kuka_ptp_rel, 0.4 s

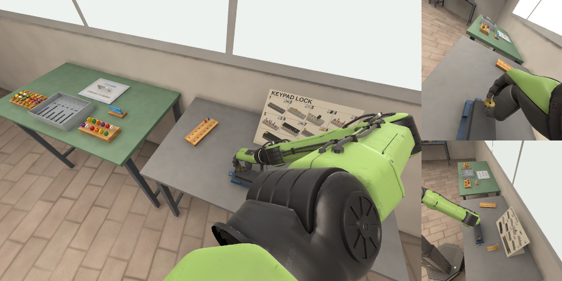R joints -53 71 101 -8 70, 286 -440 92, 2 3 -100, 100 5 2, 16, tips 15 31 124, 23 64 125, 6 61 125, -10 43 56. Torso joints 902. Base. Head -46 52. Camera 103 -54 801, 43 -45 -78, -72 -70 0

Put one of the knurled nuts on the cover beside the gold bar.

PTP_REL {A1 0.20, A2 -0.48, A3 -0.19, A4 0.12, A5 -0.48}
GRIP(1.2)
SET_torso({t1 -4.1})
